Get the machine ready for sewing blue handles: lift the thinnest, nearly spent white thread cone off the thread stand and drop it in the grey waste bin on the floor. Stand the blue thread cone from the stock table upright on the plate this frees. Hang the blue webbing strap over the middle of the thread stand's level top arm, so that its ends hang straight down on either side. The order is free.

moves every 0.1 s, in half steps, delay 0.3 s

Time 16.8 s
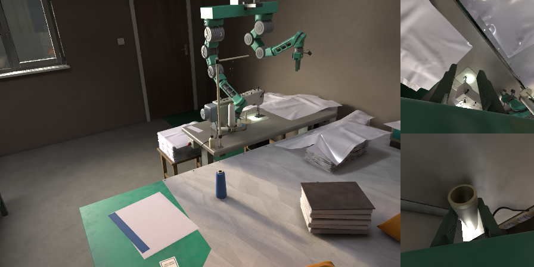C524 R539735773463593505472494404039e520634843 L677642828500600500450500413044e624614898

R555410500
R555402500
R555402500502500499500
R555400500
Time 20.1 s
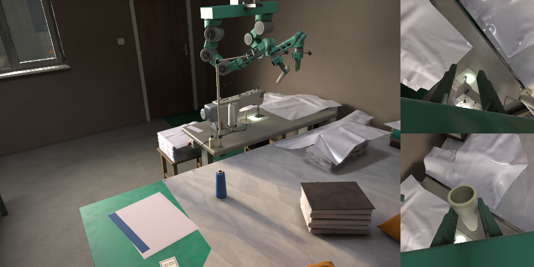C524 R646635782554582482469500405039e537627833 L677642827500600500450500414044e624614898

B470453447
B470453448
B473458453
B479468463
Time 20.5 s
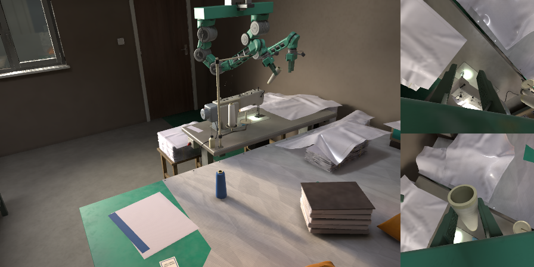C524 R619635776551582476459500409039e513627839 L654642818500600501440500420044e608614893

B488481477
B495491490
B497488488
B494476475
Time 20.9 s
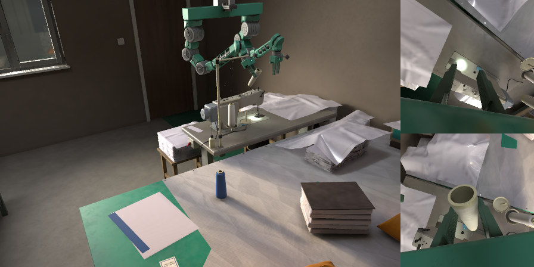C524 R587635773548582470447500415039e493627848 L627643810500600501431500428044e593614890

B488460460
B484450450
B482446446
B483448448
